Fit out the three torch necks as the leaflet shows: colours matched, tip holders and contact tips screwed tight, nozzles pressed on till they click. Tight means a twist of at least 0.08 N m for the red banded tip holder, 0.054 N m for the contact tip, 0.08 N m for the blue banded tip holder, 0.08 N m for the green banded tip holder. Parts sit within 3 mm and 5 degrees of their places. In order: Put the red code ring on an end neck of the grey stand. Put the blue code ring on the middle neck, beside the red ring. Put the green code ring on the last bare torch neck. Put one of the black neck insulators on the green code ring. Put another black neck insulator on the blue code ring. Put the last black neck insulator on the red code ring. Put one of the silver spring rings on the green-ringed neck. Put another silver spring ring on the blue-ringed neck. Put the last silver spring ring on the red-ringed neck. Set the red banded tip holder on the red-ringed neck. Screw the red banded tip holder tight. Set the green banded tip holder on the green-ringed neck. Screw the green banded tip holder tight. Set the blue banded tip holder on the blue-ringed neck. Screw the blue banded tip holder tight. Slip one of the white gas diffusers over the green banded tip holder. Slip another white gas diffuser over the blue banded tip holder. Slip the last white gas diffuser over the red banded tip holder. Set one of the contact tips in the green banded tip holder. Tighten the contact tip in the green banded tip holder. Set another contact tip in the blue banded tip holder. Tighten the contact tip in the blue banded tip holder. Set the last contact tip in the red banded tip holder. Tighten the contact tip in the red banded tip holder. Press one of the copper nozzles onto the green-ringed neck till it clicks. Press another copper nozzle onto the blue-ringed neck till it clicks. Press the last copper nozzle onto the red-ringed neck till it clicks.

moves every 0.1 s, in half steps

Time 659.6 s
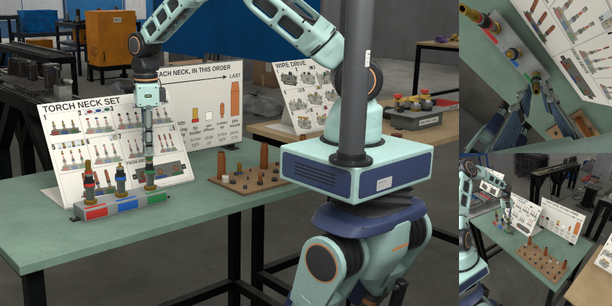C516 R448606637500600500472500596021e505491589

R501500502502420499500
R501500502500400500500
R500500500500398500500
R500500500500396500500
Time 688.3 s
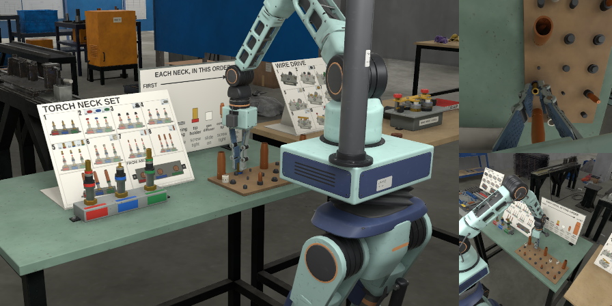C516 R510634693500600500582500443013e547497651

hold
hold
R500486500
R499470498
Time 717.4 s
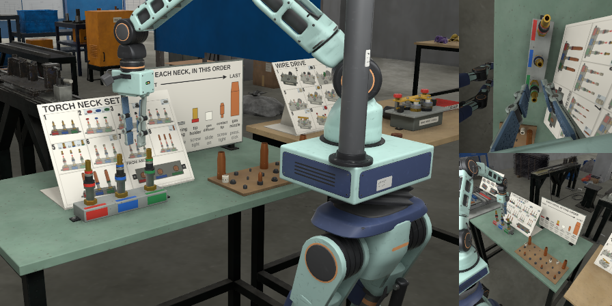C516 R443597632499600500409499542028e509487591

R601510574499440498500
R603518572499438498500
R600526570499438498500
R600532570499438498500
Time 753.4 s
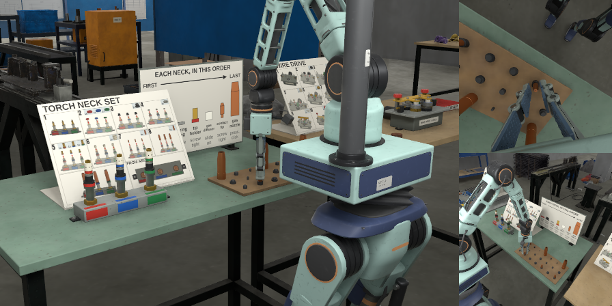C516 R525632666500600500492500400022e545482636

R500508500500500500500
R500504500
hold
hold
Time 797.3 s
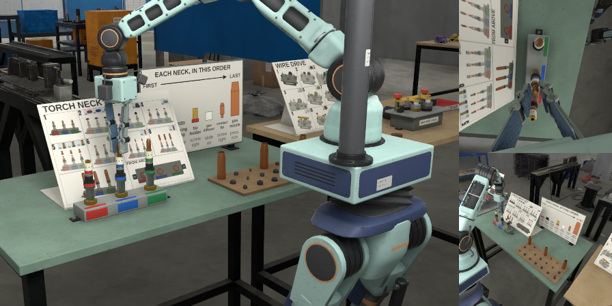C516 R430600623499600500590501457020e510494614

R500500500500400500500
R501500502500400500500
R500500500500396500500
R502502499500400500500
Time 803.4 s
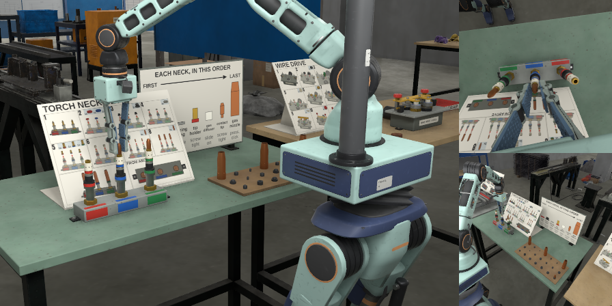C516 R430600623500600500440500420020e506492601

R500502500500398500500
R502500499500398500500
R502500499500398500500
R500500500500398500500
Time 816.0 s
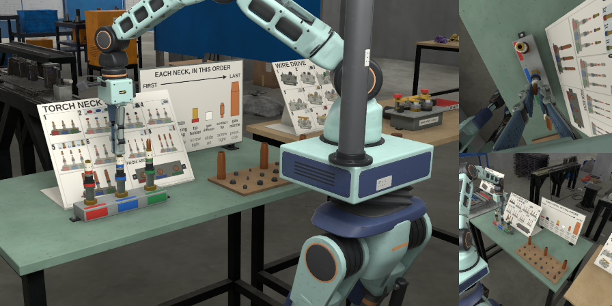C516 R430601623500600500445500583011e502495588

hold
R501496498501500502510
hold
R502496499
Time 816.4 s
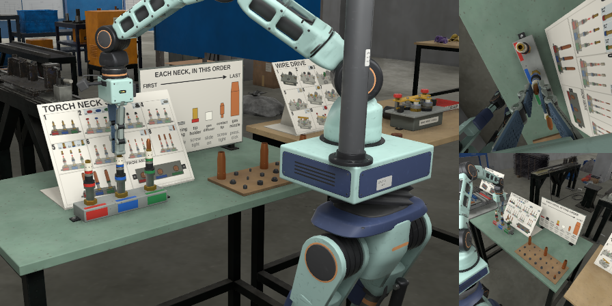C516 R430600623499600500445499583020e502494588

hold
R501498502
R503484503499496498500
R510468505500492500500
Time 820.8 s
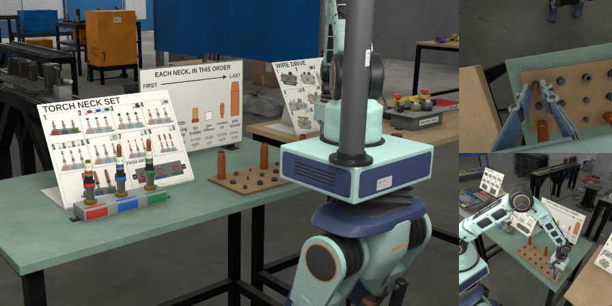C516 R582633711500600500429500429021e576496655

hold
R500502500
R500502500500500500479
hold
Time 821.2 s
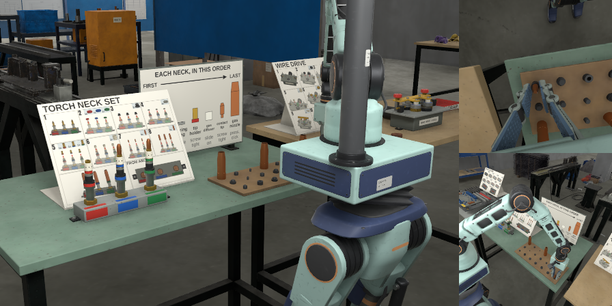C516 R582633711500600500429500429016e576496656

hold
hold
hold
hold
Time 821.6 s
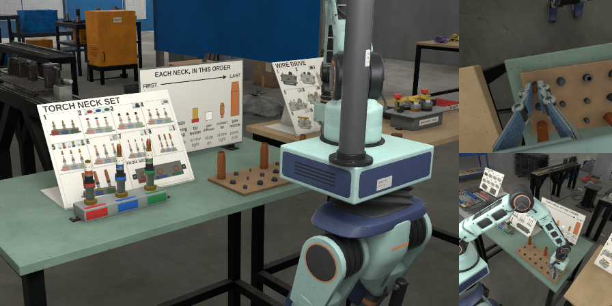C516 R582633711500600500429500429011e576496656

hold
hold
R500486500
R497472497500498500500
R479460485500490500500
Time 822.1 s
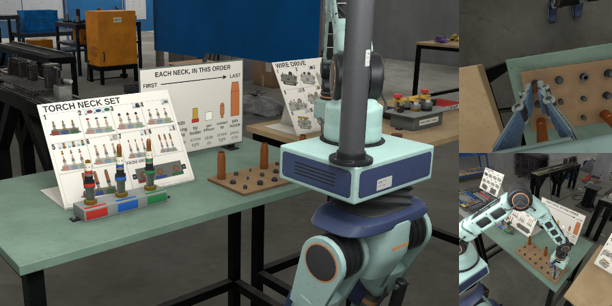C516 R581630711500600501430500428011e576494654

R455454474500482500500
R427452457498474499500
R406452444498466499500
R396456439500464500500
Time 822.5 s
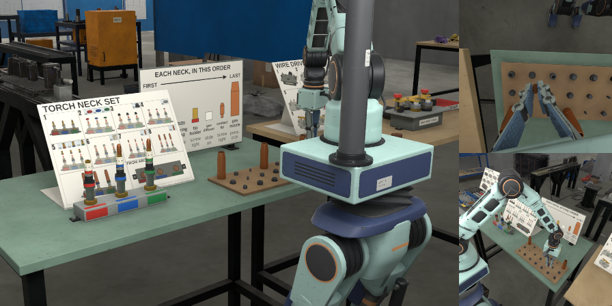C516 R564619701500600501448501415011e569484645

R391458436498462501500
R393462436498464501500
R391464434498462501500
R393466436498464501500
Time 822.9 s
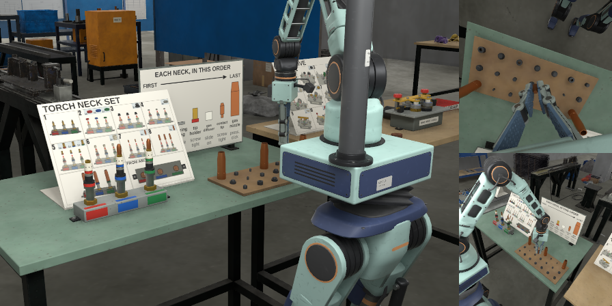C516 R541611687500600501474501404011e561476634

R389466435498462501500
R388468433498462501500
R391470436498464501500
R393472436498464501500
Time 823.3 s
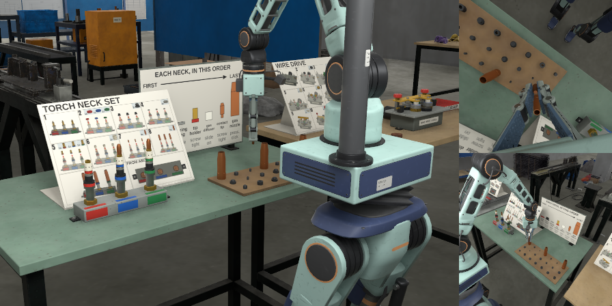C516 R517604672500600500502500400011e554471625

R391472434501464502500
R390474432501464502500
R388474433498462501500
R389474435498462501500
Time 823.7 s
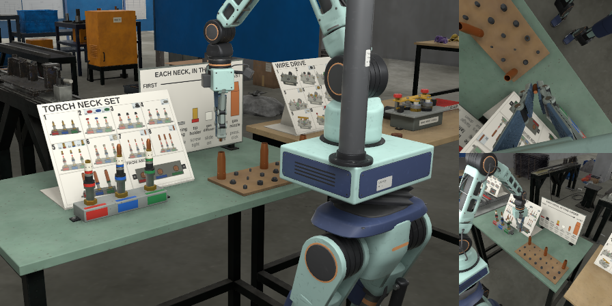C516 R493598658501600500530500404011e547471619

R391476434499464502500
R392478432499464502500
R388478433500462500500
R389482435500464500500
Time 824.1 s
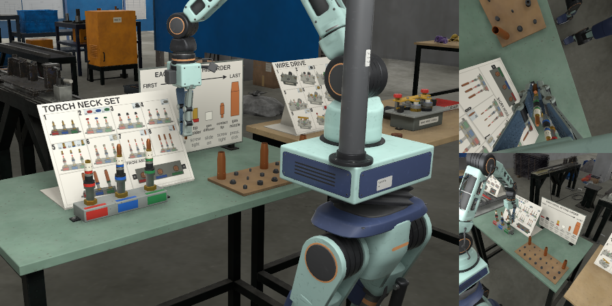C516 R469593644501600500555500416011e537474617

R388484433501464502500
R390484431501462502500
R390486432499462502500
R388490433499464502500
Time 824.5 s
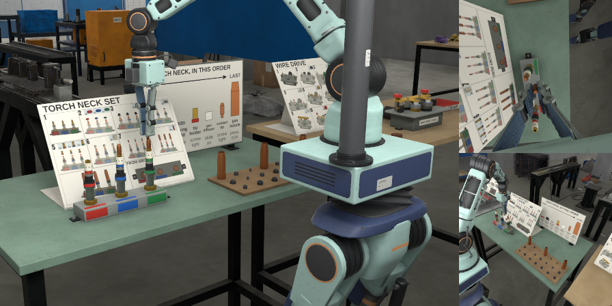C516 R445590629500600500576500435011e524481615

R388494433501464502500
R390500432501464502500
R393508434501466502500
R405520441501476502500
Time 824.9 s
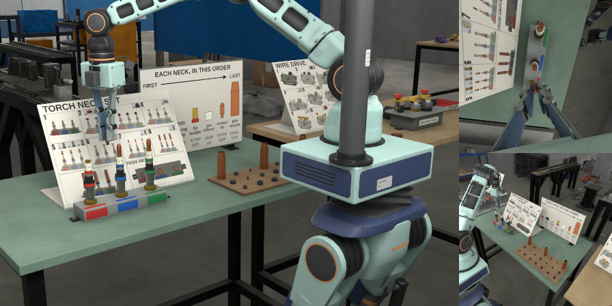C516 R421590614501600500590499457011e507495611

R423530452501488502500
R452530472
R478524490
R494512500
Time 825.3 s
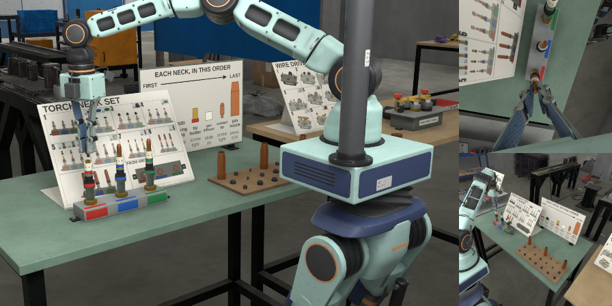C516 R413596609500600500591500459011e498507606

R498504501
hold
R500502500
hold
R500500500500498500500
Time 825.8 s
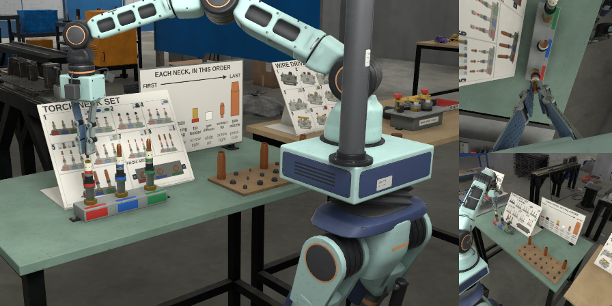C516 R412597609500600500591500459011e498507606

hold
R500500500500500500500
hold
R500502500
R500506500
R500508500
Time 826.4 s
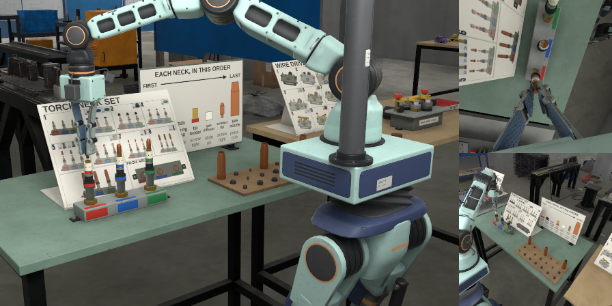C516 R412597609500600500592500460011e498508607

R500510500
R500508500
R500508500
R500506500
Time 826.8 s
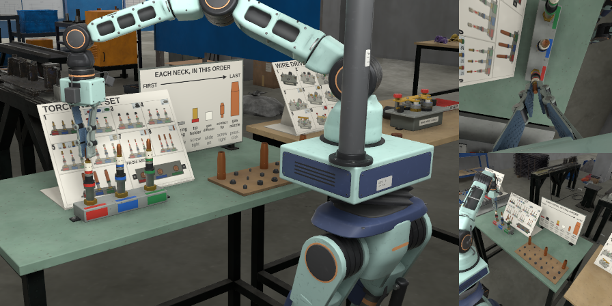C516 R412599609500600500592500460011e497508607

hold
R500500500
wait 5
R500500500500542500500
R500500500500584500500
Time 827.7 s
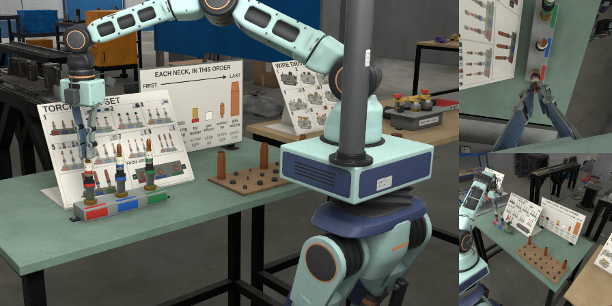C516 R412599609500600500586500448011e497508606

R500500500500598500500
R499500498500600500500
R499500498500600500500
R499498498500602500500
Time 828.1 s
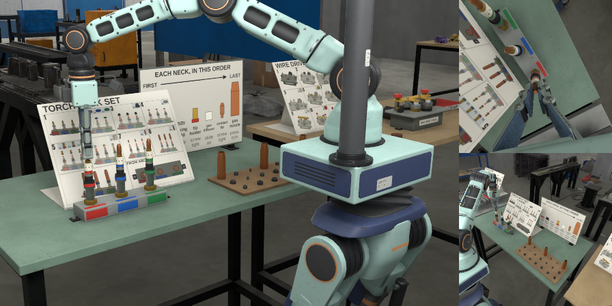C516 R412600609500600500527500404011e497507602

R499498498500602500500
R499498498500602500500
R499498498501602502500
R499498498501602502500
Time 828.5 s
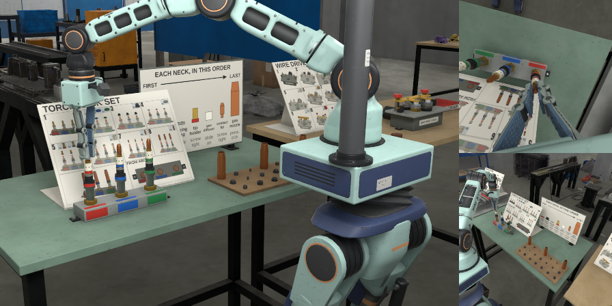C516 R413600609500600500452500412011e496506598

R499498498500600500500
R499498496498600501500
R499498496501602502500
R499498496500604500500
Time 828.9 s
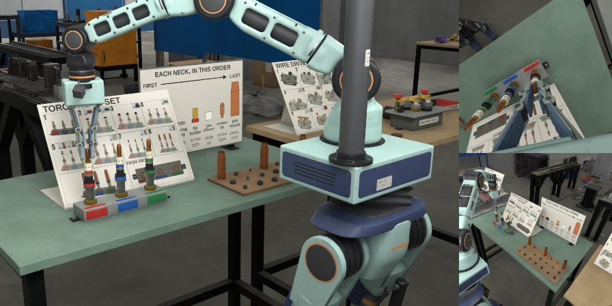C516 R413600609500600500405500469011e496506594

R499498496498602501500
R499498496499602502500
R498498494501600502500
R498498494500600500500
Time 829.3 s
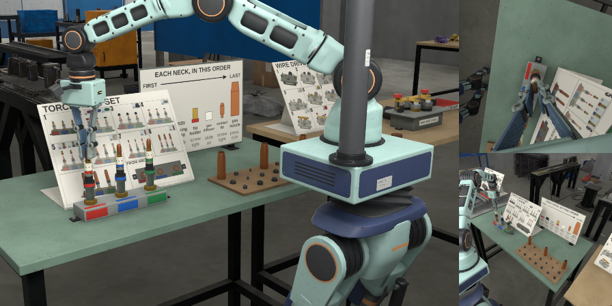C516 R413600609500600500410500544011e495506590

R498498494500602500500
R498498494500596500510
R498498494499558502509
R499500498500522500500
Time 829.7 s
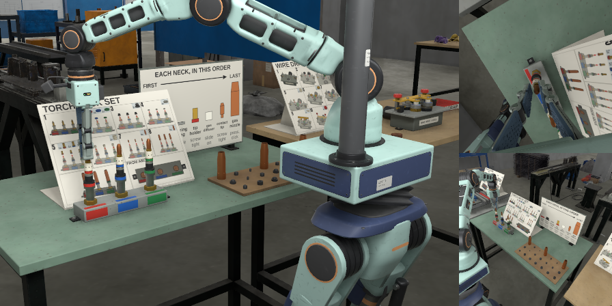C516 R412600609499600500454500589021e494507586

R501500502
R501500502500492500500
R502500501500456500500
R501500502500418500500
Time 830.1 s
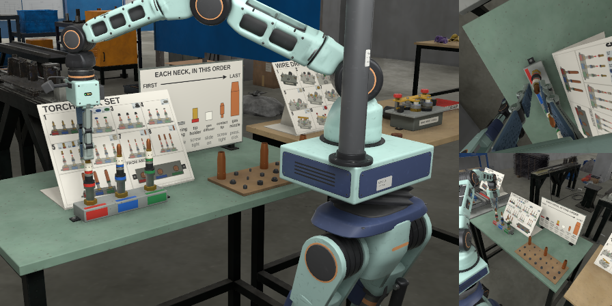C516 R413599609500600500444500583020e494507587

R498500501500402500500
R500500500500396500500
R500500500500398500500
R501500502500396500500
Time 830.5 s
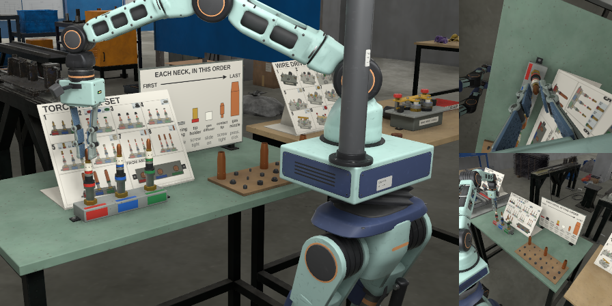C516 R412599609500600500402500522020e495506591

R501502502500398500500
R501502502500398500500
R500500500500396500500
R501500502500398500500
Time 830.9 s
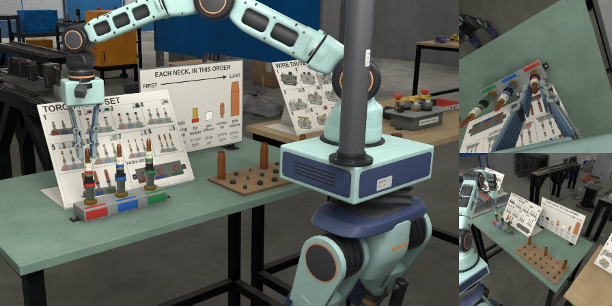C516 R412600609499600500416499446020e496506595

R501500502500400500500
R500500500500398500500
R500500500502398499500
R500502500502398499500
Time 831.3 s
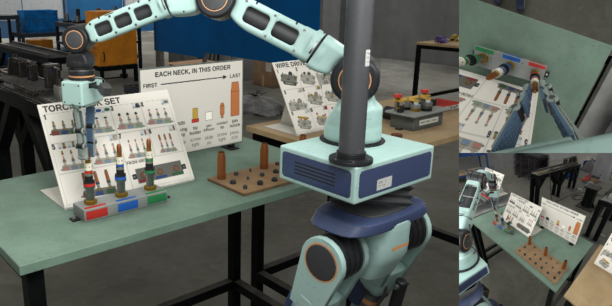C516 R412599609499600500476500403020e496506599

R502502501500398500500
R501500502500398500500
R500498500500400500500
R499500498500400500500
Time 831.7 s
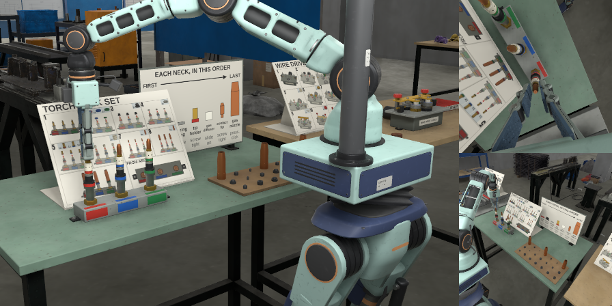C516 R412599609499600500551500414020e497507603

R501502502500398500500
R501500502500398500500
R501500502500398500500
R500500500500398500500
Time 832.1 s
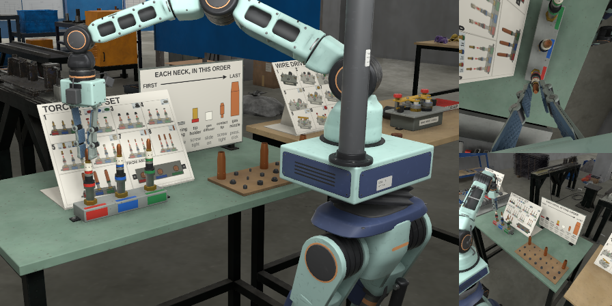C516 R412599609499600500596501473020e498508607

R500502500500398500500
R500500500500398500500
R500500500502398499500
R502502499500398500500
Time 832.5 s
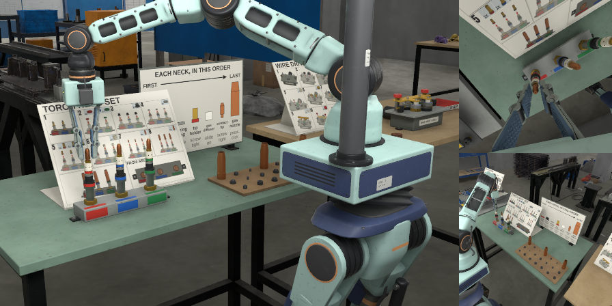C516 R412599609499600500588501548020e498510610

R502502499500398500500
R501500502500404500500
R500500500500440500500
hold
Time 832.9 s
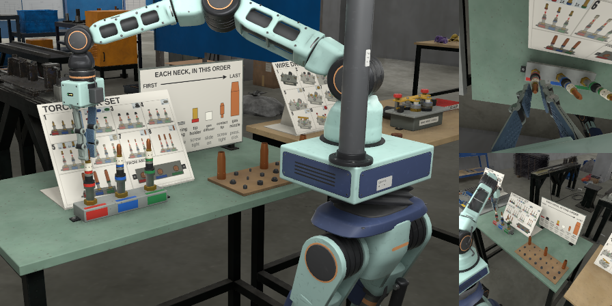C516 R412599609499600500542500591020e498512613

hold
R500500500500500500480
hold
hold
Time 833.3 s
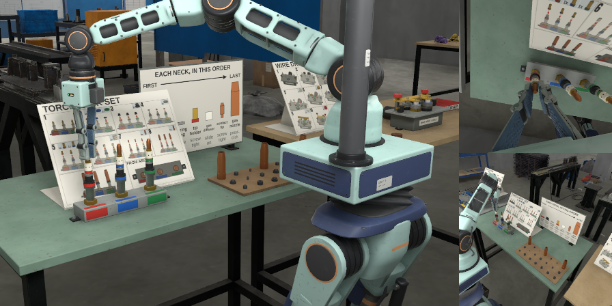C516 R412600609499600500540500592012e498512613

R501500502500502500500
hold
hold
hold
hold
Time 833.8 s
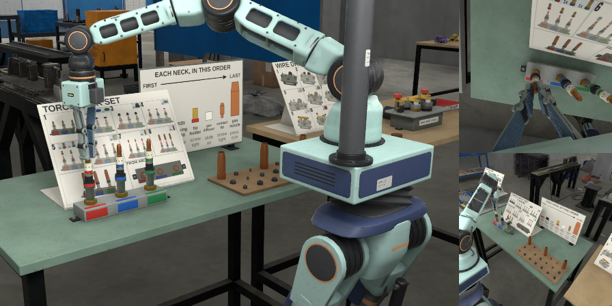C516 R412600609499600500541501591011e498512613

R501498502500544500500
R500498500500590500500
R500498500500610500500
R500498500500608500500e497494488
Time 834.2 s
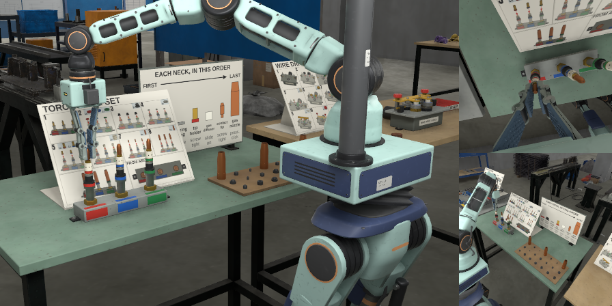C516 R412600609499600499581501559011e498510611

R500498500500610500500
R501498502500606500500
R500498500500606500500
R500498500500608500500
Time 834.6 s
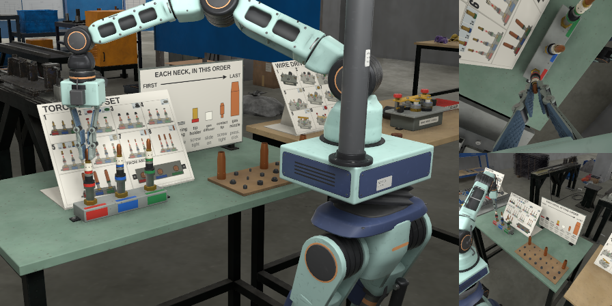C516 R412600609499600499598501481011e498508608

R500498500500610500500
R500498500500608500500
R500498500500610500500
R500496500500608500500
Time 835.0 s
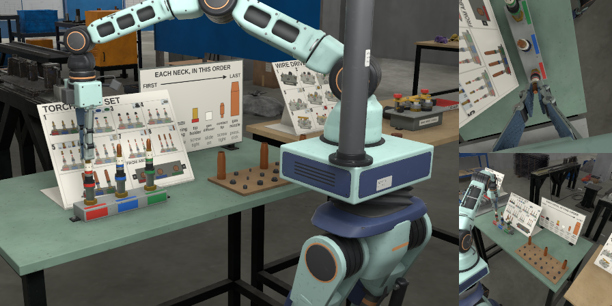C516 R412600609499600500553500415011e497507604

R500496500500610500500
R499496498500608500500
R499496498500606500500
R499496498500606500500
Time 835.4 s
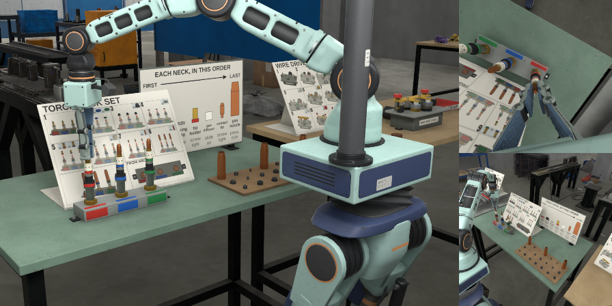C516 R412600609500600500473500404011e496506599

R499496498500606500500
R499496496498608501500
R499496496499610502500
R499496496501608502500
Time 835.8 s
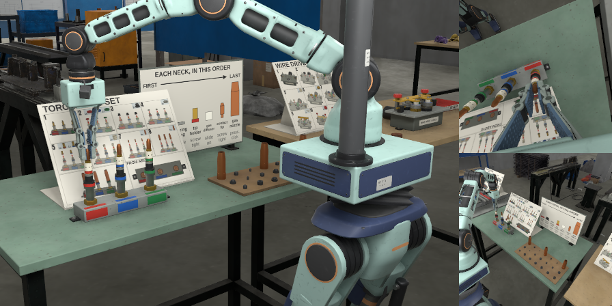C516 R413600609500600500411500454011e496506595

R499496496500606500500
R498496494498608501500
R498496494499608502500
R498496494501608502500
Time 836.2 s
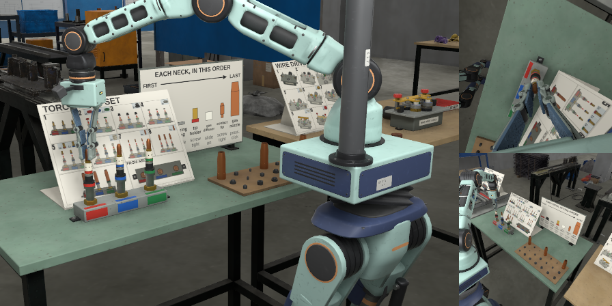C516 R413600610500600500405500532011e495506591

R498496494500608500500
R496496495498602501510
R496496493501562502509
R499496496500522500500
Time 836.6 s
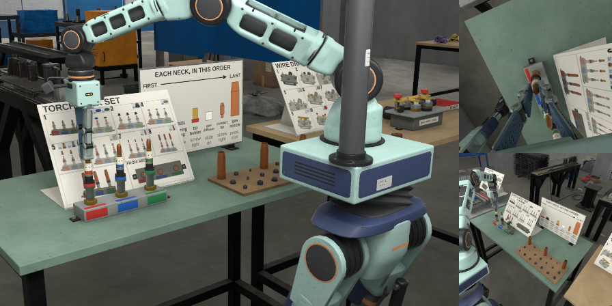C516 R412600609499600500446500584021e494507587

hold
R501502502500492500500
R502502499500456500500
R502502499500418500500
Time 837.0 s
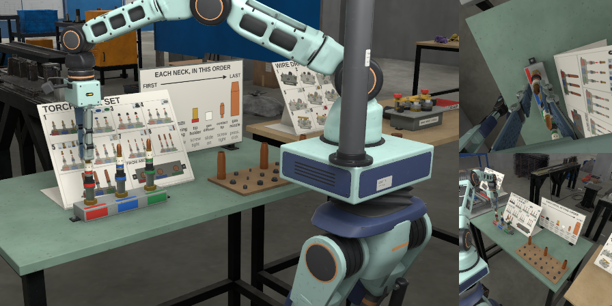C516 R412600608500600500436500577020e494507587

R501500504500402500500
R501500502500396500500
R501500502500398500500
R501500502502396499500
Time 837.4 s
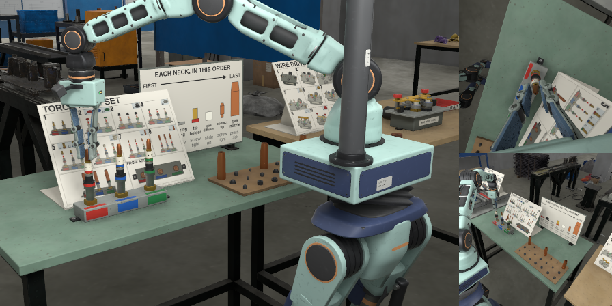C516 R412600609500600500401500512020e495506592

R501500502500398500500
R500500500500400500500
R500502500500400500500
R500502500500400500500
